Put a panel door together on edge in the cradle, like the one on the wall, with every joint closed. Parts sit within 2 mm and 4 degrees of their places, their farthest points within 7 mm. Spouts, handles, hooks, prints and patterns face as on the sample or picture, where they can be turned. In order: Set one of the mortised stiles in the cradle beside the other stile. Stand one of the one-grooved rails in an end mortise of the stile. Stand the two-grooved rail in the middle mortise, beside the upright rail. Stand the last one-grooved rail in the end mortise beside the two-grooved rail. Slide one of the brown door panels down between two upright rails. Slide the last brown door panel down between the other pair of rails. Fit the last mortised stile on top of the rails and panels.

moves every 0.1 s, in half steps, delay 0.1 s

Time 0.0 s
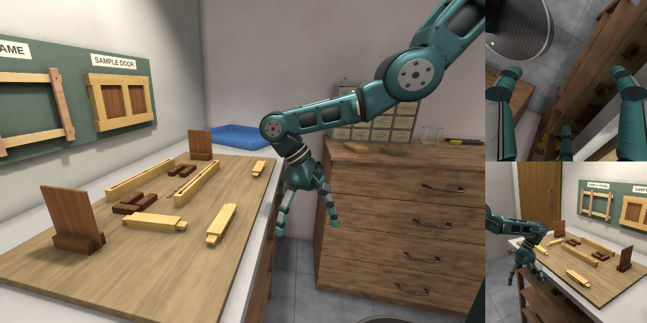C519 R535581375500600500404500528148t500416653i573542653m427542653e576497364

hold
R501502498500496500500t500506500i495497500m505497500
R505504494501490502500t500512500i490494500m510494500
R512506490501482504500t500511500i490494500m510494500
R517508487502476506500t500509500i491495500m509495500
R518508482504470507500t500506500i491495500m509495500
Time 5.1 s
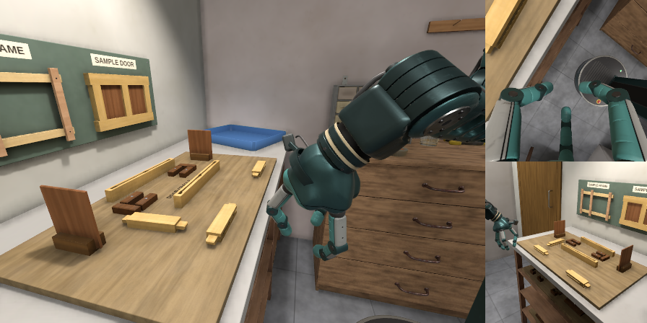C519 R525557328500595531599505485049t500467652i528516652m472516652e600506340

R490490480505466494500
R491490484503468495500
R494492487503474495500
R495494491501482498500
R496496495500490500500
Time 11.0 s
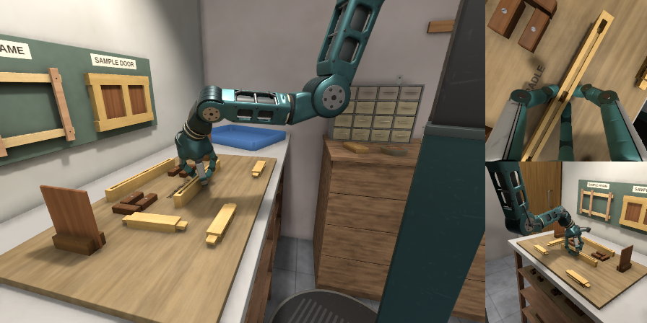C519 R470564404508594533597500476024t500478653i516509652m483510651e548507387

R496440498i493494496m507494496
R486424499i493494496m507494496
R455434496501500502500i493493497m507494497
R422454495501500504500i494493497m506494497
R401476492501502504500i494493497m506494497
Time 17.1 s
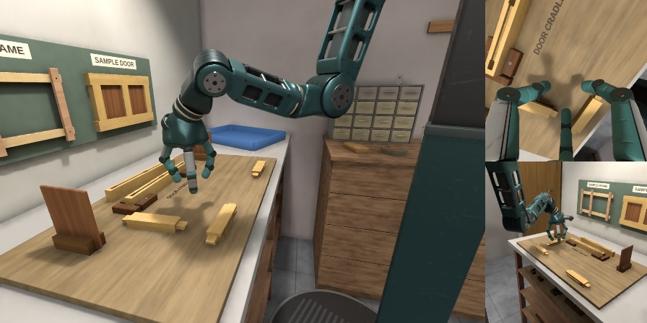C519 R473553367501599512597502474057t500463652i532518652m468518652e551507382

R565512432486498502500
R559510440487498500500
R545508454489500499500
R528506471
R511504485496500498500
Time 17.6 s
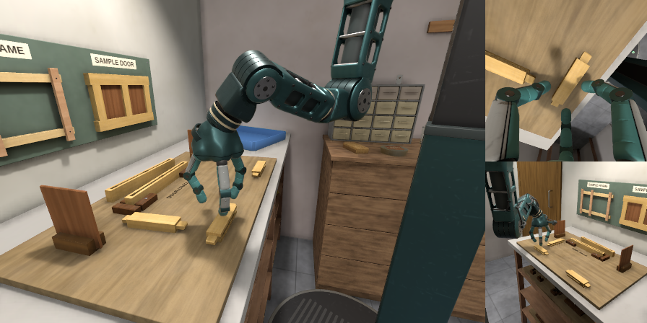C519 R489555351499600501597501475057t500463652i532518652m468518652e559509384

R503502495
R500500500
hold
R501502502
R500514500
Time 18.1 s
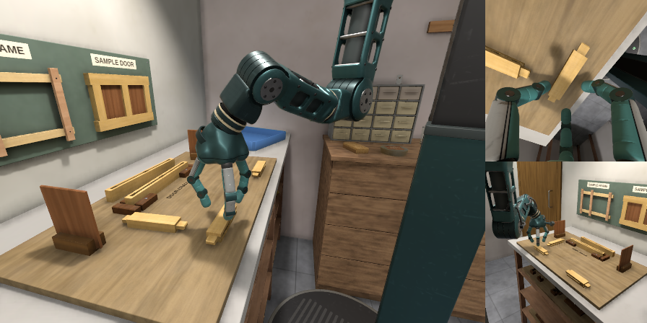C519 R490556349500600500597500475057t500463652i532518652m468518652e559509384

R500526500
R498538501
R500544500t500502500i498499500m502499500
R500540500t500504500i497498500m504498500
R500530500t500504500
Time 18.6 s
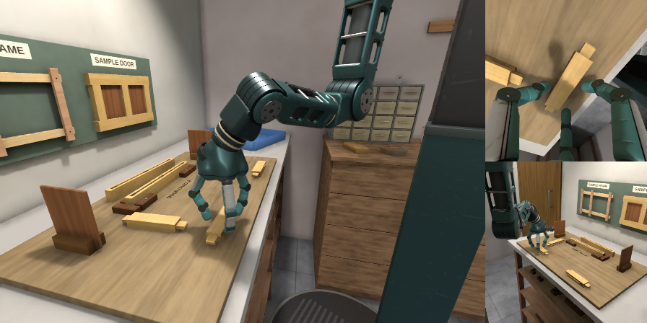C519 R490565349500600500597500475054t500465652i531518652m470518652e560509384

R500516500t500504500i497498500m503498500
Rt500504499i495497499m505497499
Rt500501500i499500500m501499500
Rt500503499i497498499m504498499
Rt500508498i491495497m510494497
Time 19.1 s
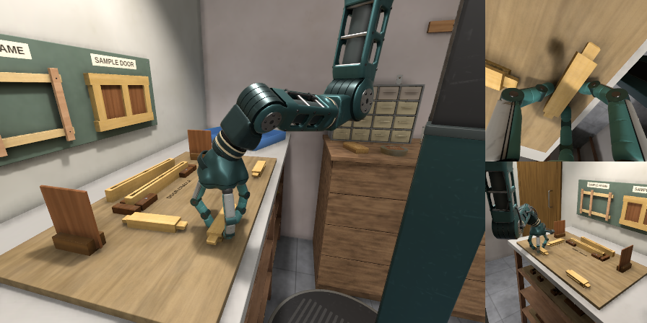C519 R490567349500600500597500475044t500469652i527515652m474515652e560509384

Rt500503501i497499501m503498501
Rt500497501m502499501
Ri498499502m503498501
Ri496498500m505497500
Ri495497500m505497500
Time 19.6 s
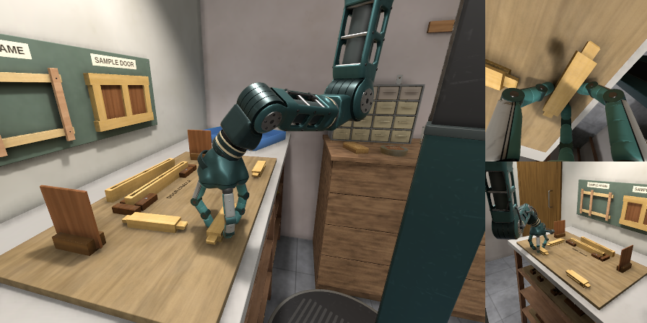C519 R490567349500600500597500475039t500468653i523513653m478512653e560509384

Ri495497500m505497500
Ri495497500m505497500
Ri495497500m506497500
Ri494497499m506496499
Ri494497500m507496499
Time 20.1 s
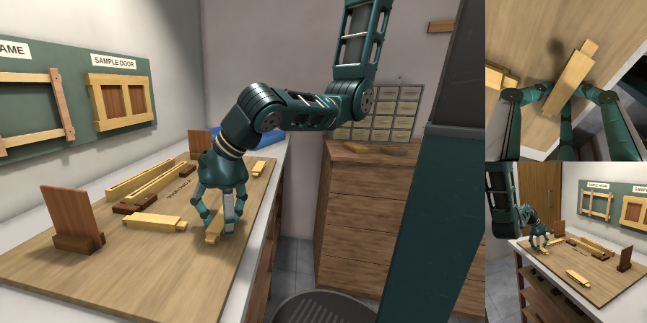C519 R490567349500600500597500475033t500466653i518510653m482510654e560509384

Ri494497500m507496499
Ri495497500m507496499
Rt500502499i493496499m508495498
Ri498499499m508495498
Rt500502500m509495498
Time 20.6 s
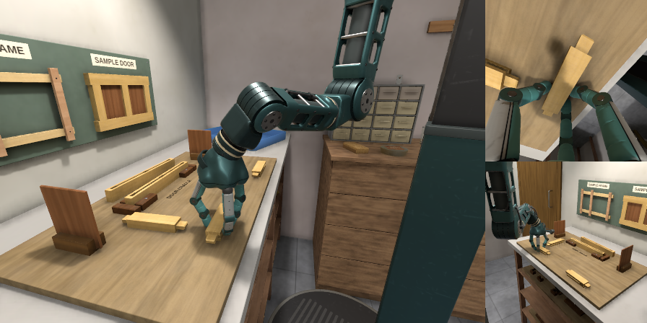C519 R490567349500600499597500475026t500464653i511506654m487508654e560509384

Rt500502499
Ri498499499
Rt500510497i489494495m513492492
Rt500518495i482490489m520488486
Rt500522493i480488486m524486482
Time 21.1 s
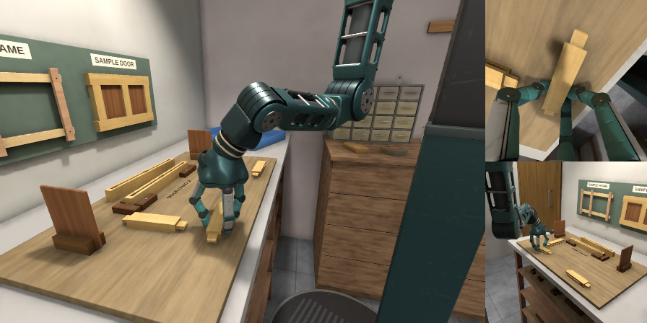C519 R490567349500600499597500475021t500462653i507504651m490505654e560509384

Ri483490488m522487484
Rt500523492i485491489m520488485
Rt500522492m519488486
Rt500522493m519488486
hold
R503500500
hold
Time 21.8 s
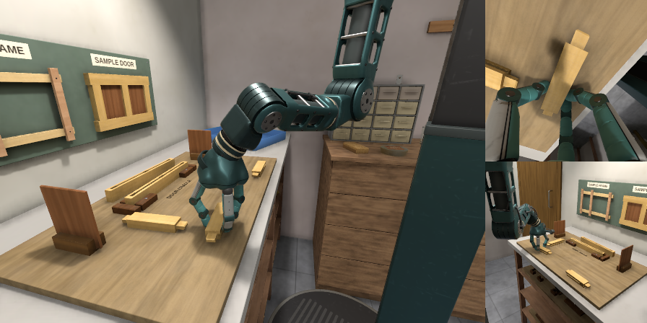C519 R490567349500600500597500475018t500463653i505503650m493504652e560509384

Ri486491490m519488487
Ri486490490m518488487
Ri486490490m518487487
Ri486490490m518487487
Ri486490490m518487487
Ri486490490m518487487
R502498499i486490490m518487487
R502484499i486490490m518487487
R498466501501500502500i486490489m517487487
R494446508500504506500i487490489m517487487
R490434516493510511500t500522492i487489489m517486487
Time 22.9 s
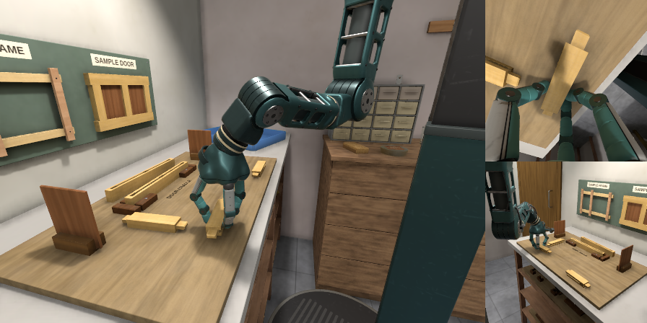C519 R490562349499600500597501475018t500463653i505503650m493504652e561509385

R485442529490518516500i487489489m517486487
R480460538488522523500i487489490m517486487
R478474542487524524500i487489490m517486487
R477480543487526524500i487489490m516486488
R475484542488526526500i487489490m516486488
